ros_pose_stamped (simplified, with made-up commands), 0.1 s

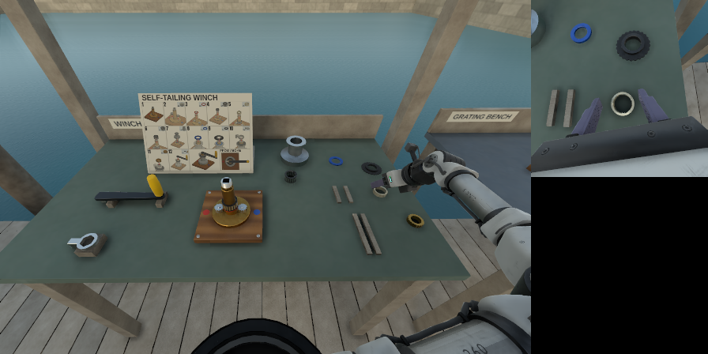R 743 -475 47, 57 7 -82, 11 -99 -1, 64. Base. Camera 253 -8 570, 73 -7 -68, -10 -99 0
pose: {position: {x: 0.7427, y: -0.4753, z: 0.0469}, orientation: {x: -0.952, y: -0.051, z: -0.301, w: 0.020}}
gripper: {position: 0.0642}
base: {forward: 0.0000, left: 0.0000, turn_left: 0.000}

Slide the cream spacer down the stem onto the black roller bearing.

pose: {position: {x: 0.7404, y: -0.4754, z: 0.0306}, orientation: {x: -0.952, y: -0.052, z: -0.301, w: 0.020}}
